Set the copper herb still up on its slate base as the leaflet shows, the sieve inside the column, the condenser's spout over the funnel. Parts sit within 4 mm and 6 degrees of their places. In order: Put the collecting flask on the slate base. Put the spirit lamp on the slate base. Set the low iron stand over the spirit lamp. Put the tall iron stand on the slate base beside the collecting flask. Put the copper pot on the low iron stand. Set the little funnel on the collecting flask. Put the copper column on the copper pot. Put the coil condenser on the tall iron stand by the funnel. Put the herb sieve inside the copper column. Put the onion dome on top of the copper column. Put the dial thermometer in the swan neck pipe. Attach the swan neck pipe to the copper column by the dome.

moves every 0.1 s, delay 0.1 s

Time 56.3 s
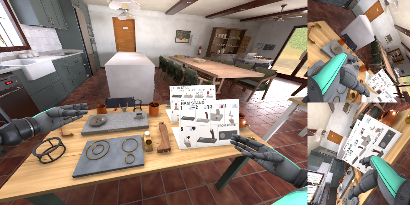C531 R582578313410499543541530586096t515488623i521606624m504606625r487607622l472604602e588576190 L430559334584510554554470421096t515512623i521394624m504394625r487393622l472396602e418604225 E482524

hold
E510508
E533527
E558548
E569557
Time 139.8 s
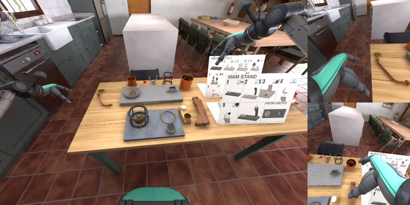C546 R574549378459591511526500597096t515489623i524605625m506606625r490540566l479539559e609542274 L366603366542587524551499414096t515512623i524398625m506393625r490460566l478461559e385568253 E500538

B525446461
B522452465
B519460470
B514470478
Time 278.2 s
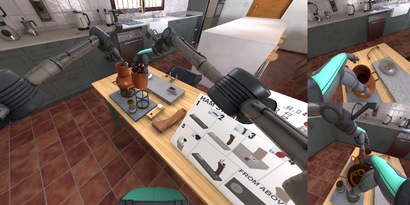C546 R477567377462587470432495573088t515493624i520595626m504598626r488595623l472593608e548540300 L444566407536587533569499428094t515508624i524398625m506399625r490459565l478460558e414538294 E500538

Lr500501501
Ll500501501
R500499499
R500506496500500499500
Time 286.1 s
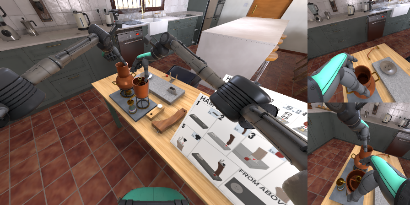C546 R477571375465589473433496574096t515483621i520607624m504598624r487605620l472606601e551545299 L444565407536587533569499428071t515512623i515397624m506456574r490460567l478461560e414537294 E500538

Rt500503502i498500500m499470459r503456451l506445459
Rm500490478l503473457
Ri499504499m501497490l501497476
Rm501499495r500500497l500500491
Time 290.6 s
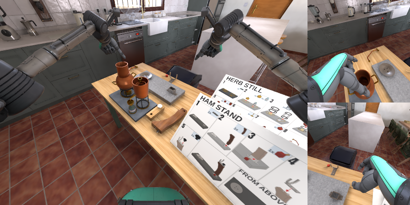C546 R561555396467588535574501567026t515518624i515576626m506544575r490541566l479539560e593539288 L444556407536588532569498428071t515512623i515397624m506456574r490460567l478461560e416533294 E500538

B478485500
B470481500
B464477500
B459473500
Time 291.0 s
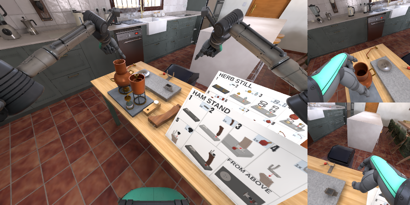C546 R561555396467588535574501567026t515518624i515576626m506544575r490541566l479539560e592539290 L444556407536588532569498428071t515512623i515397624m506456574r490460567l478461560e415533296 E500538

B455471500
B451469499
B449467499
B448466500
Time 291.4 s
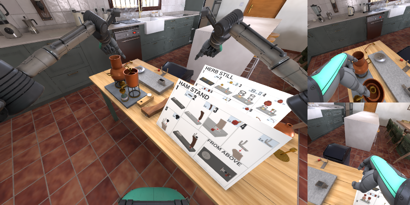C546 R561555396467588535574501567026t515518624i515576626m506544575r490541566l479539560e592539291 L444556407536587532569498428071t515512623i515397624m506456574r490460567l478461560e414533297 E500538

B448467500
B450468500
B453469500
B457472500
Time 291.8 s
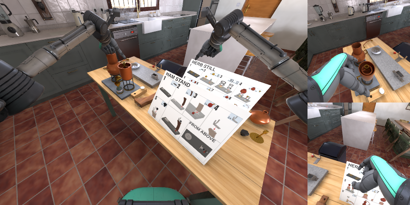C546 R561555396467588535574501567026t515518624i515576626m506544575r490541566l479539560e591540291 L444555407536587533569499428071t515512623i515397624m506456574r490460567l478461560e414533298 E500538

B462475499
B468479499
B474484500
B481488500
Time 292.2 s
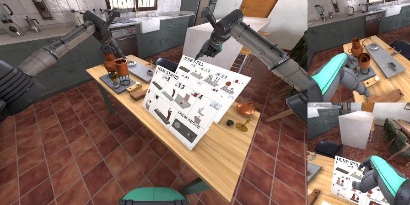C546 R561555396467588535574501567026t515518624i515576626m506544575r490541566l479539560e592540290 L444555407536587533569499428071t515512623i515397624m506456574r490460567l478461560e414533297 E500538

B489493500
B495496500
B494494500
B488486500
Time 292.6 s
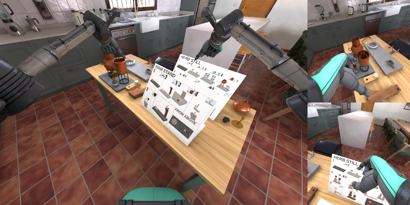C546 R561555396467588535574501567026t515518624i515576626m506544575r490541566l479539560e593539288 L444555407536587533569499428071t515512623i515397624m506456574r490460567l478461560e415533295 E500538

B481478500
B475472499
B470467499
B468464500
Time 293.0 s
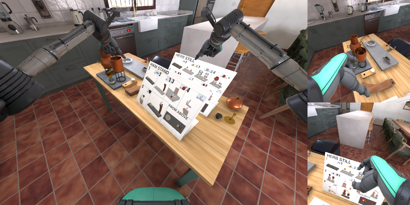C546 R561555396467588535574501567026t515518624i515576626m506544575r490541566l479539560e591539290 L444555407536587533569498428071t515512623i515397624m506456574r490460567l478461560e414533296 E500538

B467463500
B468465499
B471468499
B475472500
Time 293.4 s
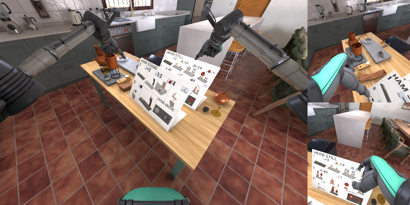C546 R561555396467588535574501567026t515518624i515576626m506544575r490541566l479539560e591539290 L444555407536588533569499428071t515512623i515397624m506456574r490460567l478461560e414533296 E500538

B481479500
B489487500
B496494500
B499491500
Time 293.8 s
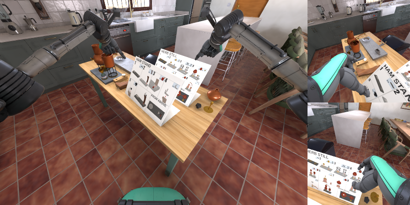C545 R561554396467588535574501567026t515518624i515576626m506544575r490541566l479539560e592540289 L444555407536587533569499428071t515512623i515397624m506456574r490460567l478461560e415533296 E500538

B500481499
B501469500
B501459500
B501450499
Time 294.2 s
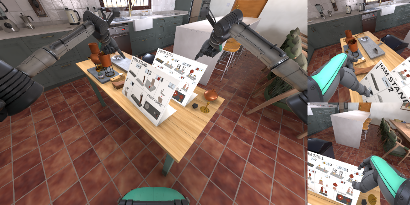C546 R561554396468588535574500567026t515518624i515576626m506544575r490541566l479539560e592539288 L444556407536587533569498428071t515512623i515397624m506456574r490460567l478461560e414533295 E500538

B501445499
B501443500
B501443500
B501446500
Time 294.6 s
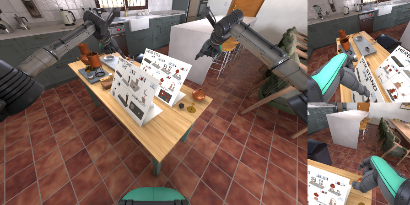C546 R561555396467588535574501567026t515518624i515576626m506544575r490541566l479539560e590539288 L444556407536587533569498428071t515512623i515397624m506456574r490460567l478461560e413533294 E500538

B501451499
B501459499
B501469500
B500481500
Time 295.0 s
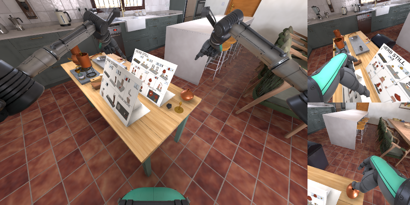C546 R561555396467588535574501567026t515518624i515576626m506544575r490541566l479539560e590539288 L444555407535588533569499428071t515512623i515397624m506456574r490460567l478461560e413533295 E500538

hold
hold
hold
hold
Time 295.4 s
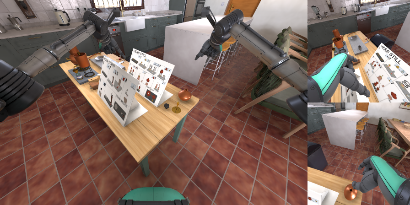C546 R561555396467588535574501567026t515518624i515576626m506544575r490541566l479539560e594539288 L444555407536587533569498428071t515512623i515397624m506456574r490460567l478461560e416533295 E500538

hold
hold
hold
hold
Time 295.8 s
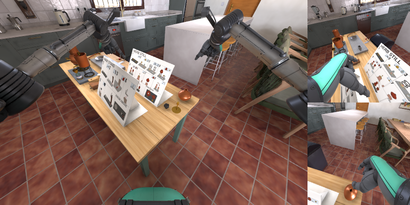C546 R561555396467588535574501567026t515518624i515576626m506544575r490541566l479539560e593539288 L444555407536588533569499428071t515512623i515397624m506456574r490460567l478461560e415533295 E500538

hold
hold
L515499493500502500500t500499500i500501500
L530499487500504500500t500496501i500504501r500500499
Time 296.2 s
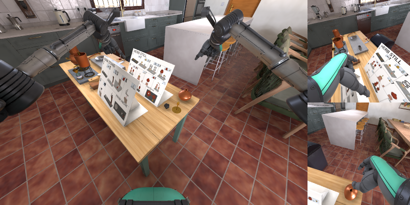C546 R561555396467588535574501567026t515518624i515576626m506544575r490541566l479539560e593539288 L444555407536587533569498428071t515512623i515397624m506456574r490460567l478461560e416533295 E500538

L541499482500505500500t500485504i500514503m500500498r500499498l501499498
L546500480500505500500t500493502i500501500m500501500r500500499l501500500
L549500478500506500500t500487502i500505501m500500498r500500498l500500499e505501502
L549499478500506500500t500501499i500492498m500500501r500500501l500500501e507499503
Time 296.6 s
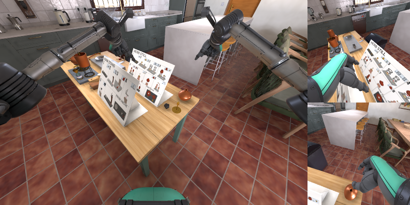C546 R561555396467588535574501567026t515518624i515576626m506544575r490541566l479539560e593539288 L462555399538587530564499423054t515503626i515410628m506457573r490460565l479461559e416535295 E500538

L548498479500506499500i500493498e511500504
L548499479499506499500t500502498i500496497e514501504
L549499479500506500500t500501499i500500498e516500505
L549500478500506500500t500498499i500504498e517500505
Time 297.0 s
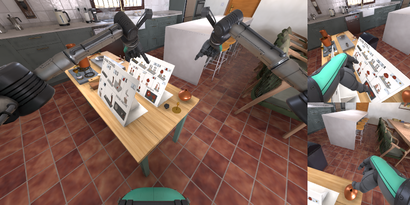C546 R561555396467588535574501567026t515518624i515576626m506544575r490541566l479539560e593539288 L483555390541587527557499418055t515501625i515407627m506457574r490460566l479461560e420535296 E500538

L549500479500507500500t500496500i500501499e519500505
L548500479500506500500i500505500e522498505
L548504479500506500500t500495500
L547507479500506499500t500496500i500506500
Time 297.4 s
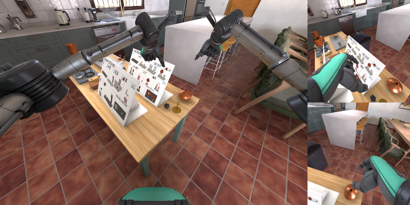C546 R561555396467588535574501567026t515518624i515576626m506544575r490541566l479539560e593539288 L504555381543587524550499413049t515498625i515411625m506457574r490460566l479461560e428535298 E500538

L545514480500506500500t500496500i500504500
L543521481500506500500t500496500i500505500
L539529483500506500500t500496500i500504500e519511500
L534536485500506499500t500494500i500505500e516514499
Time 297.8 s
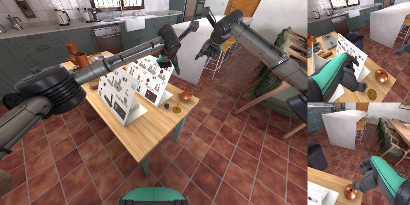C546 R561555396467588535574501567026t515518624i515576626m506544575r490541566l479539560e593539288 L524563373544587519541499409041t515493625i516417625m506457574r490460566l479461560e438538299 E500538

L527541488500506499500t500496500i500504500e512518498
L520546490500506500500t500494500i500505500e508521497
L513550493500506500500t500497500i500504500e504523496
L508551496500506499500t500497500i500505500e501523495
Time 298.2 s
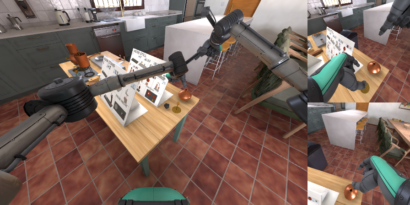C546 R561555396467588535574501567026t515518624i515576626m506544575r490541566l479539560e593539288 L534581369546587516533499406032t515487625i516423625m506457574r490460566l479461560e444545299 E500538

L504548498500506499500t500496500
L501543499500505500500t500496500
L500534499501504500500t500496500
L500525499501503500500i500504500
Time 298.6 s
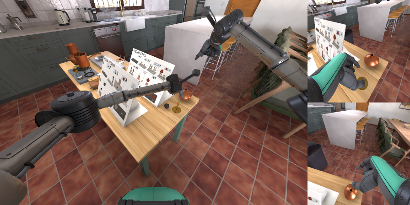C546 R561555396467588535574501567026t515518624i515576626m506544575r490541566l479539560e593539288 L536601368547587512526499403026t515483625i516427625m506457574r490460566l479461560e445554296 E500538

L499513500t500490498i500511498m500500498r500500498l500500498
L500504500t500498500i500502500m500500501r501500500l501500500
Li500496500m500500501r500500501
Li499493501r500500501l500500501
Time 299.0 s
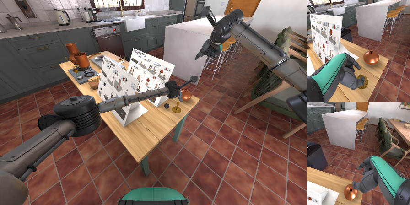C546 R561555396467588535574501567026t515518624i515576626m506544575r490541566l479539560e593539288 L536606368548587511524500403018t515477624i516432625m506457574r490460565l479461559e445558295 E500538

L499502500
L498513500
L497525501e503507497
L499526501499500500500
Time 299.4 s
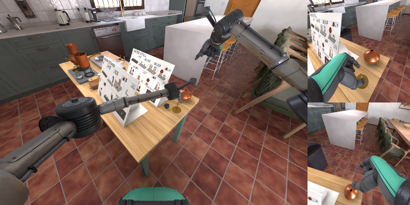C546 R561555396467588535574501567026t515518624i515576626m506544575r490541566l479539560e593539288 L535610368547587511524500403023t515479625i515427625m506457575r490460566l479461560e445559295 E500538

L499521500
L500512499
hold
hold
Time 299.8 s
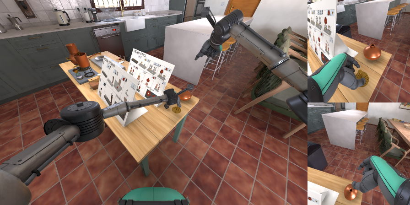C546 R561555396467588535574501567026t515518624i515576626m506544575r490541566l479539560e593539288 L535618368547587511524499403023t515479625i515427625m506457575r490460566l479461560e447561294 E500538

hold
Lt500494500i500505500
hold
Lt500494500i500506500
Lt500495500i500506500
Lt500496500i500506500
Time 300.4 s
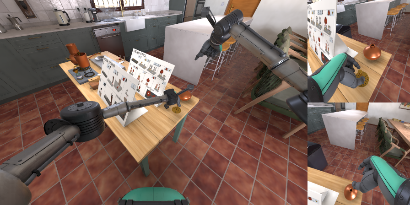C546 R561555396467588535574501567026t515518624i515576626m506544575r490541566l479539560e593539288 L535618368547587511524499403015t515474625i515431626m506457575r490460566l479461560e447562294 E500538

Lt499496500i500506500
Lt500496500i501506500
Lt500495500i501506500
Lt500495500i501506500
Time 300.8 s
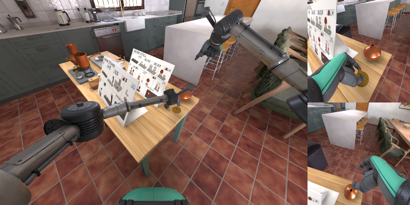C546 R561555396467588535574501567026t515518624i515576626m506544575r490541566l479539560e593539288 L535618368547587511524499403007t515469625i515438626m506457575r490460566l479461560e447562294 E500538

Lt500499499i500503499
Lt501494498i501507497m500500499r500500499l500500499
Lt501489496i502512495m500500497r500500497l501500497
L500500500t501486496i502513496
Li502512496m500500497r500500497
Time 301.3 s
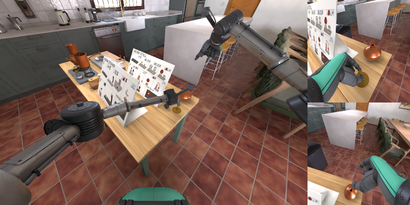C546 R561555396467588535574501567026t515518624i515576626m506544575r490541566l479539560e593539288 L535618368547587511524499403004t515468624i516441625m506456574r490460565l479461558e447562294 E500538

Lm500500497r500500497l501500498
Lm500500497l501500498
Lm500500497r500500497l500500498
Lm500500497r500500497l500500498
hold
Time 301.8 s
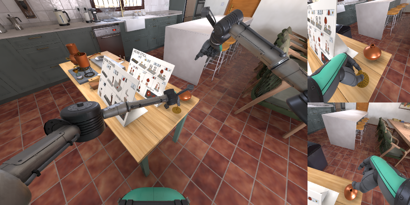C546 R561555396467588535574501567026t515518624i515576626m506544575r490541566l479539560e593539288 L535618369547587511524499403003t515467624i516442625m506456568r490460560l479461555e447562294 E500538

R499507500 L499491499m500500497r500499497l500499498
R498520500 L497477497
R497533500 L488468492t502487496m500500497l500499498
R496542500 L475468483e462488504
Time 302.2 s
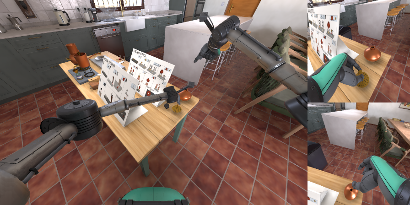C546 R561560396467588535574501567026t515518624i515576626m506544575r490541566l479539560e593541288 L534612367547587511524499403003t515467624i516442625m507456565r490459557l479460552e445560294 E500538

R495546501 L466471475m500499498r499499499l500499499e453489500
R495547501501500500500 L462474472e451491496
R495547501 L461475471e453491492
R496548500 L462476471r500498499l500499500e455490489
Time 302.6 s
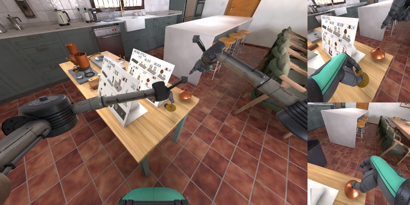C546 R559580397467588535574500567026t515518624i515576626m506544575r490541566l479539560e594549286 L520600357547587512524500403004t515467624i516442625m507455563r490458556l478459551e427556294 E500538

R496544500 L462475471e457489487
R496540500 L461476471e458489484
R496533500 L461476472e459488481
R497525501 L461474473499500500500e461486478
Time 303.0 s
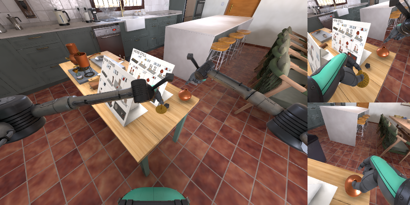C546 R557599397467588535574500568026t515518624i515576626m506544575r490541566l479539560e591556285 L504589345547587512524500403004t515467624i516442625m507455563r490457556l478458551e408552288 E500538

R499517500 L460474475e462484475
L460471480
R500501499 L459470486
L459468493
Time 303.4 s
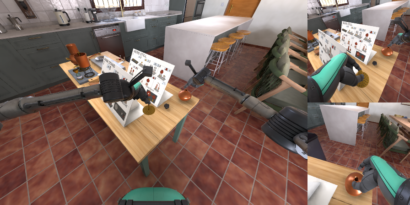C546 R557605397467587536574500567026t515518624i515576626m506544575r490541566l479539560e590559285 L487578335547587512525500403004t515467624i516442625m507455563r490457556l478458551e392546278 E500538

L459466502
L461465510
L463465518
L466465524
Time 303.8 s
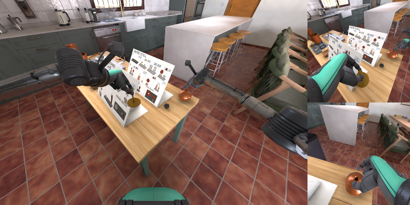C546 R557605397467587536574500567026t515518624i515576626m506544575r490541566l479539560e590559285 L470564337547587511524499403004t515467624i516442625m507455563r490457556l478458551e381539266 E500538

L468466528
L469468530
L469477532e501491502
L468490534500499501500
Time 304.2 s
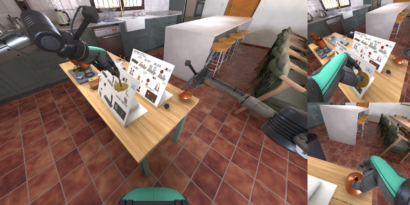C546 R557605397467587536574500567026t515518624i515576626m506544575r490541566l479539560e590559285 L457550348548587511524499403004t515467624i516442625m507455563r490457556l478458551e379535263 E500538

L473508529
L482526518
L491534509
L496530503501500500500
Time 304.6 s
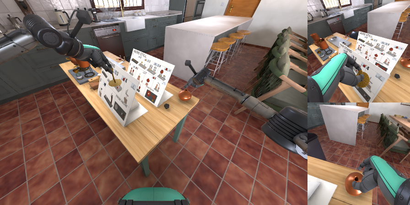C546 R557605397467588536574500567026t515518624i515576626m506544575r490541566l479539560e590559285 L447556359547588510524498403004t515467624i516442625m507455563r490457556l478458551e380535264 E500538

L500520499
hold
L501501499
hold
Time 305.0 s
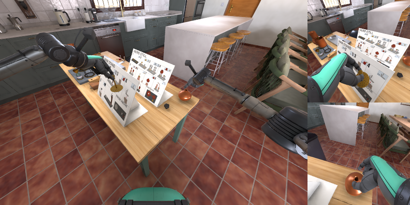C546 R557605397467587536574500567026t515518624i515576626m506544575r490541566l479539560e590559285 L446563359547587511524499403004t515467624i516442625m507455563r490457556l478458551e379538263 E500538

hold
hold
R501512500
R502524500
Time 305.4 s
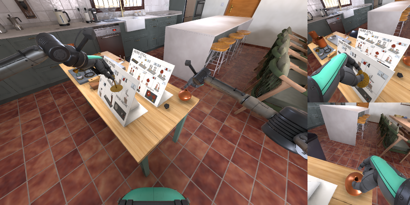C546 R557605397467587536574500567026t515518624i515576626m506544575r490541566l479539560e590559285 L446563359547587511524499403004t515467624i516442625m507455563r490457556l478458551e379538263 E500538

R502526500500500501500
R500519500501500501500
R500511500
hold
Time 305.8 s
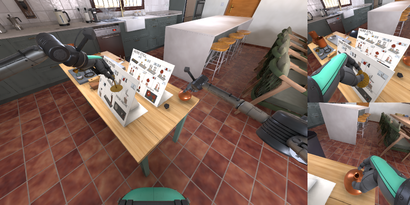C546 R557615397467587536574501567026t515518624i515576626m506544575r490541566l479539560e588562284 L446563359547588511524499403004t515467624i516442625m507455563r490457556l478458551e379538262 E500538

hold
hold
R501499499
R501500498500500499500t500504500i500497500
Rt500506500i500494500
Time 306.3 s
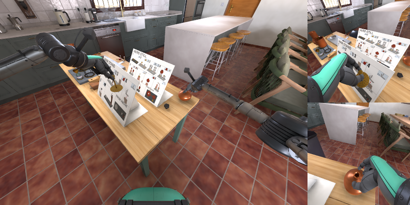C546 R558615397467587536574500567026t515518624i515576626m506544575r490541566l479539560e588563284 L446563359547587511524499403004t515467624i516442625m507455563r490457556l478458551e379538263 E500538

Rt500506500
R500499500t500505500i500494500
Rt500504500i500494500
Rt500504500i500494500
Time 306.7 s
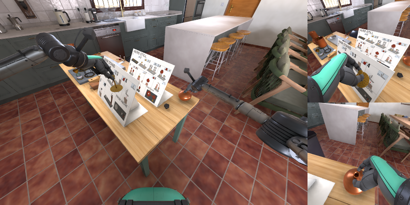C546 R558615397467587536574500567016t515525624i515569626m506543575r490541566l479539560e588563284 L446563359547587511524499403004t515467624i516442625m507455563r490457556l478458551e379538263 E500538

Rt500504500i500494500
Rt500505500i500494500
Rt500499500i501493500
Rt500508498i501491497m500500499r500500499
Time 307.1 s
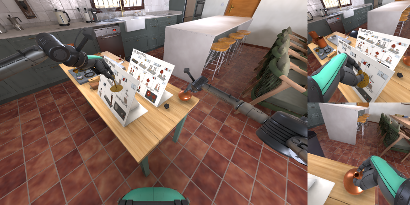C546 R558615397467587536574500567011t515528625i515564626m506543575r490541566l479539560e588563284 L446563359547587511524499403004t515467624i516442625m507455563r490457556l478458551e379538263 E500538

Rt502518494i503483493m500500497r500500497l501500497
Rt503527491i504478490
Rm500500497r500500497
Ri503478491m500500497r500500497l501500497
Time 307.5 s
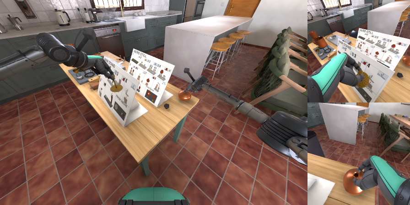C546 R558615397467587536574500567008t515529624i517561625m506544572r490540563l479539557e588563284 L446563359547587511524499403004t515467624i516442625m507455563r490457556l478458551e379538263 E500538

Rm500500497
Rm500500497r500500497
Ri504478491m500500497r500500497l500500498
hold
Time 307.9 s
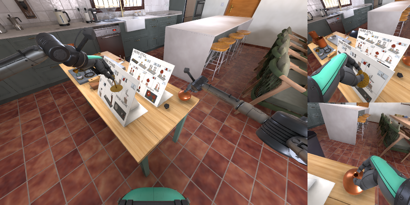C546 R558615397467587536574500567008t515529624i515561625m506544568r490540560l479539555e588563284 L446563359547587511524499403004t515467624i516442625m507455563r490457556l478458551e379538263 E500538

Rm500500497r500501497l500501498
R500501500 Lt503486496
Rm500500497l500501499
hold
Rm500501498r499501499l500501499
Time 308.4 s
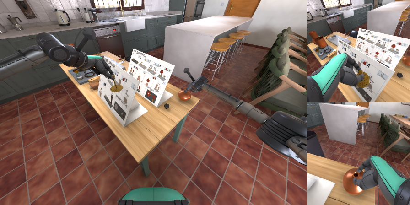C546 R558615397467587536574500567008t515529624i515561625m506544565r490541557l479540552e588563284 L446563359547587511524499403004t516467624i516442625m507455563r490457556l478458551e379538263 E500538

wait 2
Rt502513496i502488496
Rt499500500i500499500m500499501r501499500
Rt500499500i500501500
R500501500t500499500i500502500 Lt501487496
Rt500499500i500502500
Rt500498500i500502500
